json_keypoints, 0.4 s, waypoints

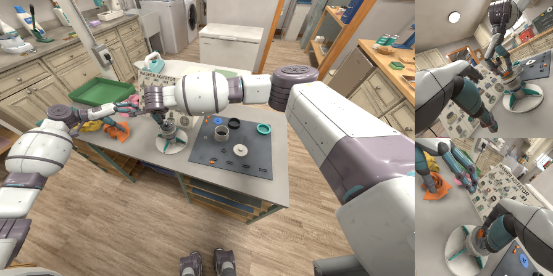R 681 173 165, -2 -1 -100, 98 22 -2, 10, tips 22 35 153, 23 77 155, 9 55 83. L 717 345 175, 22 -55 -80, -31 74 -60, 119, tips 21 14 152, 30 -130 154, 6 -130 154. Base. Head -6 52. Camera 149 -8 700, 61 -7 -79, -11 -99 0
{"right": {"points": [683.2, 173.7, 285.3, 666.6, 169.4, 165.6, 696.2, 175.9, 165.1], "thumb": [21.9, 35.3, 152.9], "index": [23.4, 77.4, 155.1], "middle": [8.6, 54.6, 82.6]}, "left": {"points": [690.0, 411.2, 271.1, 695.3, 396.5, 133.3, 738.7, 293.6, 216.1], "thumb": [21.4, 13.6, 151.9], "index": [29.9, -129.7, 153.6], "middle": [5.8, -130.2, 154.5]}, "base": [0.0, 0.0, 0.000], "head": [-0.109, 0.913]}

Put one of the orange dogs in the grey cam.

{"right": {"points": [683.1, 173.7, 285.4, 665.8, 169.2, 165.7, 696.8, 176.1, 165.2], "thumb": [21.9, 34.2, 152.9], "index": [23.4, 78.6, 155.2], "middle": [8.6, 54.7, 82.9]}, "left": {"thumb": [21.4, 13.5, 151.9], "index": [29.9, -129.6, 153.6], "middle": [5.8, -130.1, 154.5]}, "base": [0.2, 0.1, 0.000]}
